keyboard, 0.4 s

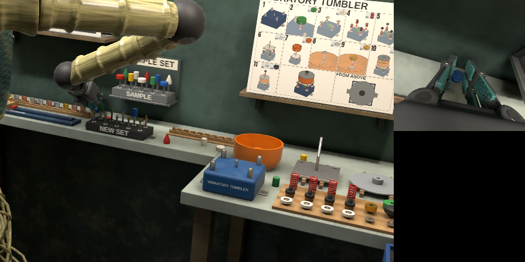R -314 487 1794, 27 57 78, 95 0 -33, 23. Camera 520, 2 30 95, 100 -8 0

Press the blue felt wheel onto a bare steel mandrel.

> a1 r10 s4 x22
